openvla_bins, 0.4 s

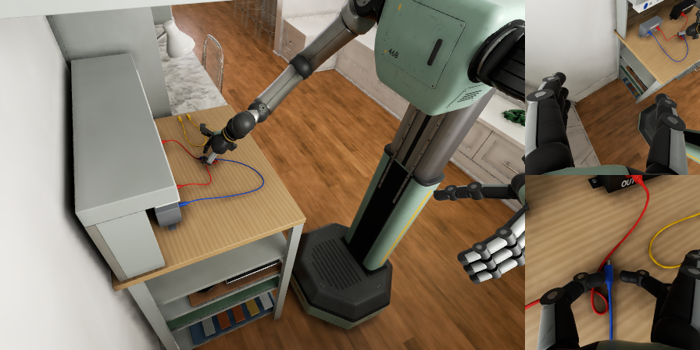R -224 -73 1132, -69 43 59, 2 -80 60, 18, tips 0 -19 129, 23 101 131, 0 17 130, -23 101 130. L 303 78 461, -77 41 49, 17 -60 78, 126, tips 0 76 145, 23 -74 147, 0 -74 147, -23 -74 147. Base. Camera 783, 5 -70 -71

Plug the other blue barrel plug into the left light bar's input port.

127 134 134 128 128 128 38 128 128 128 128 129 127 128 128 128 128 128 128 128 128 128 128 128 128 255 128 128 128 128 128 128 128 128 128 128 128 128 128 128 128
